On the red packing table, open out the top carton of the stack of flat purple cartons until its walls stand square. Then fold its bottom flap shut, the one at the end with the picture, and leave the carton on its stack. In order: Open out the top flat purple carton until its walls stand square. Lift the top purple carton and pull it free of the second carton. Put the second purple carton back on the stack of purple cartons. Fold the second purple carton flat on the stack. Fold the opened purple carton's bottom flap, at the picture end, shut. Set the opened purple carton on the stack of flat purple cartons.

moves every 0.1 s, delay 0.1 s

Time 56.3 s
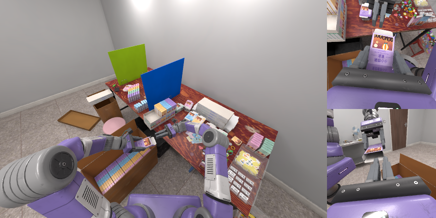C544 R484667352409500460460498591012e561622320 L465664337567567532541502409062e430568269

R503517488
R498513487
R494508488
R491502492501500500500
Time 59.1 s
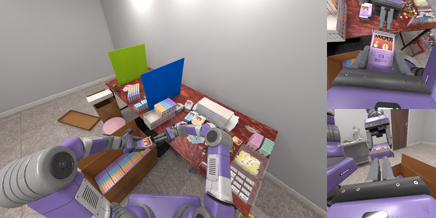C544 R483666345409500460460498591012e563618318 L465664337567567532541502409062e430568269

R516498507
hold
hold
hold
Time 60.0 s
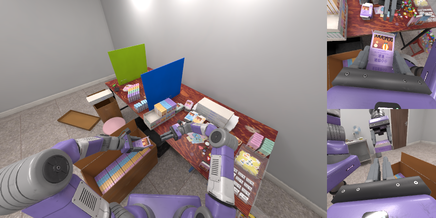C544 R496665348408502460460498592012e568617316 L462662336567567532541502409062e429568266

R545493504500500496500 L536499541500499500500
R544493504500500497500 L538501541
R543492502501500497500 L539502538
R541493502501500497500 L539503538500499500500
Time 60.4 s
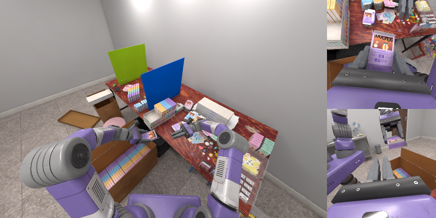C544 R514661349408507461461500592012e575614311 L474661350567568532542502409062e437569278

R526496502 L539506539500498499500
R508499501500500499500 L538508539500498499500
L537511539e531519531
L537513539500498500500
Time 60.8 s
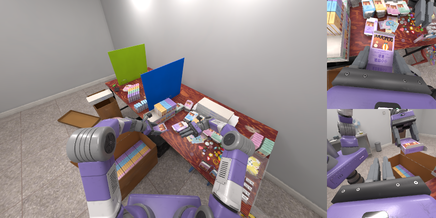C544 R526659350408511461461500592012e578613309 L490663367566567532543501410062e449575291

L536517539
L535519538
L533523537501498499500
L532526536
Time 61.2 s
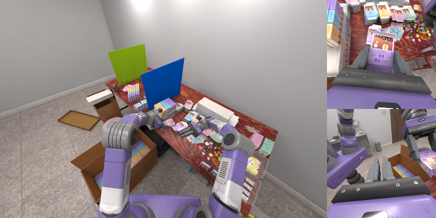C544 R525659350408511461461500592012e578613310 L506670383566568533544501410062e462585304

L531530534500498499500
L530533532
L527536530500498500500
L524538527
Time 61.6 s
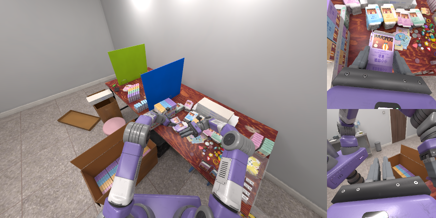C544 R525659350408511461461500592012e578613310 L520682397566567534546500411062e471602315

L519534519
L513527512
R500500499 L510523508
L510523506
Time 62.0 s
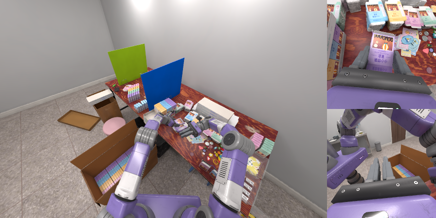C544 R525659350408511461461500592012e578613309 L529696405565567535547500412062e477620321

L510524506
L510521506
L506513503
L502504501
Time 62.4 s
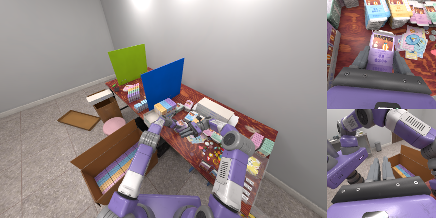C544 R526659350408511461461500592012e579613309 L533706408565567535547500412062e479632323

hold
hold
L500502501
L501504501
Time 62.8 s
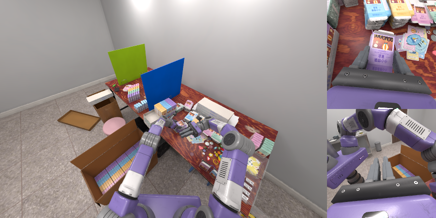C544 R526659350408511461461500592012e579613309 L534707408565567535547500412062e479634323

L501506500500499500500
L501506500
L501506500
L500505501
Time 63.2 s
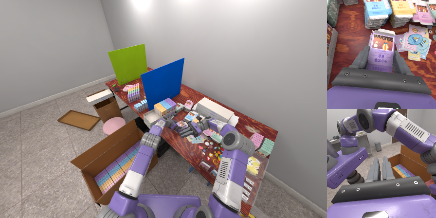C544 R526659350408511461461500592012e579613310 L534710408565567536548500412062e480635323

L500505501
L500504500500500500522
L500503500
hold
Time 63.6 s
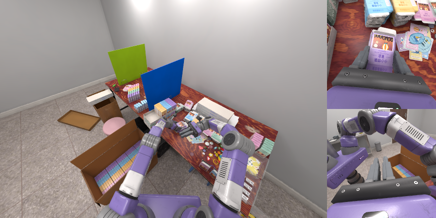C544 R526659350408511461461500592012e579613309 L534711409565567536548500412062e479638323

hold
hold
hold
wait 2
L497493498
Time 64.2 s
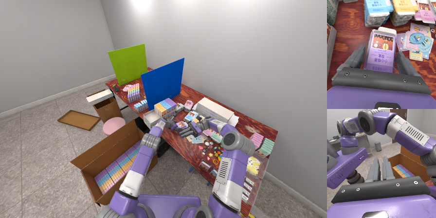C544 R526659350408511461461500592012e579613310 L534712409565567536548500412084e479638323

L494485496e500479499
L492481496e501476497
L490481495e497475497
L485477492e491467496
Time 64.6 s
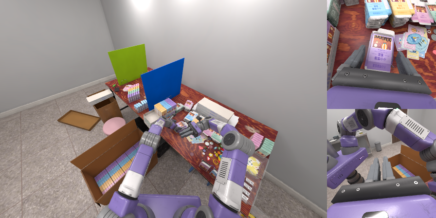C544 R526660350408511461461500592012e579613310 L532707408565567536548500412084e479631323

L479471488e486459494
L475469486e486459492
L474469486e486462490
L474470486e485465489
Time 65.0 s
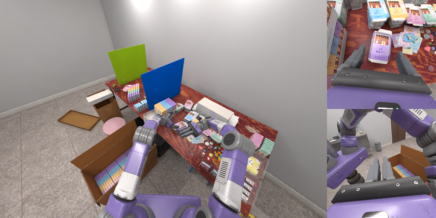C544 R526659350409511461461500592012e579613310 L524695403565567536548500412084e474615320

L476472487e486469488
L486482492
L496493497
hold
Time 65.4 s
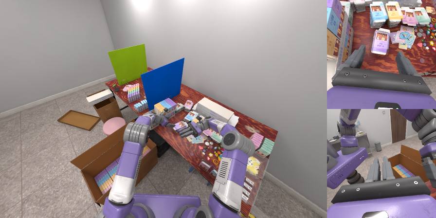C544 R526659350409511461461500592012e579613310 L515684398565567536548500412084e469603316

hold
hold
hold
hold
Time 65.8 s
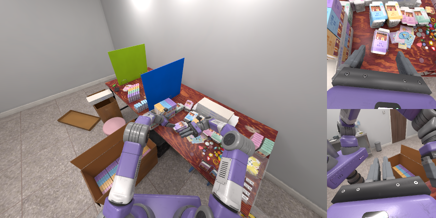C544 R526659350408511461461500592012e579613310 L515684398565567536548500412084e469602316

hold
hold
hold
hold
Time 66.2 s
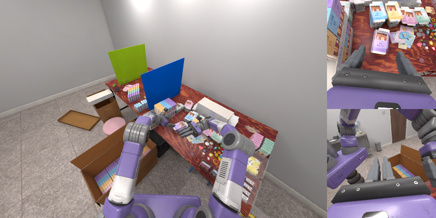C544 R526659350408511461461500592012e579613310 L515684398565567536548500412084e469602316

hold
hold
hold
hold
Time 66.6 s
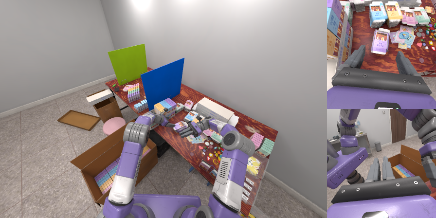C544 R526659350408511461461500592012e579613309 L515684398565567536548500412084e469602316

done
